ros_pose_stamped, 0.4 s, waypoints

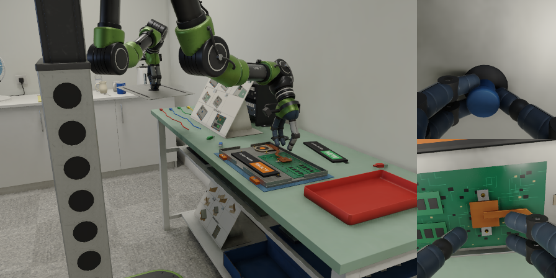R 528 -105 73, 0 0 -100, 0 100 0, 35, tips 0 -27 146, 12 25 147, -12 25 147. L 235 467 213, 0 0 -100, -8 100 0, 11, tips 0 14 144, 12 -15 146, -12 -13 146. Base. Camera -120 -993 423, 37 88 -30, 92 -39 -1
right_pose: {position: {x: 0.5284, y: -0.1049, z: 0.0734}, orientation: {x: 0.000, y: -1.000, z: -0.001, w: 0.001}}
right_gripper: {position: 0.0350}
right_thumb: {thumb_x: 0.0000, thumb_y: -0.0267, thumb_z: 0.1456}
right_index: {index_x: 0.0115, index_y: 0.0254, index_z: 0.1467}
right_middle: {middle_x: -0.0115, middle_y: 0.0253, middle_z: 0.1467}
left_pose: {position: {x: 0.2354, y: 0.4674, z: 0.2131}, orientation: {x: 0.042, y: -0.999, z: 0.000, w: 0.001}}
left_gripper: {position: 0.0112}
left_thumb: {thumb_x: 0.0000, thumb_y: 0.0144, thumb_z: 0.1435}
left_index: {index_x: 0.0115, index_y: -0.0147, index_z: 0.1460}
left_middle: {middle_x: -0.0115, middle_y: -0.0132, middle_z: 0.1456}
base: {forward: 0.0000, left: 0.0000, turn_left: 0.000}

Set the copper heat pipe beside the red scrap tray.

right_pose: {position: {x: 0.5279, y: -0.1069, z: 0.0376}, orientation: {x: 0.000, y: -1.000, z: -0.001, w: 0.001}}
right_gripper: {position: 0.0354}
right_thumb: {thumb_x: 0.0000, thumb_y: -0.0270, thumb_z: 0.1456}
right_index: {index_x: 0.0115, index_y: 0.0258, index_z: 0.1468}
right_middle: {middle_x: -0.0115, middle_y: 0.0256, middle_z: 0.1468}
left_pose: {position: {x: 0.2354, y: 0.4674, z: 0.2137}, orientation: {x: 0.042, y: -0.999, z: 0.001, w: 0.001}}
left_gripper: {position: 0.0000}
left_thumb: {thumb_x: 0.0000, thumb_y: 0.0014, thumb_z: 0.1385}
left_index: {index_x: 0.0115, index_y: 0.0023, index_z: 0.1390}
left_middle: {middle_x: -0.0115, middle_y: 0.0011, middle_z: 0.1400}
base: {forward: -0.0001, left: 0.0000, turn_left: 0.000}
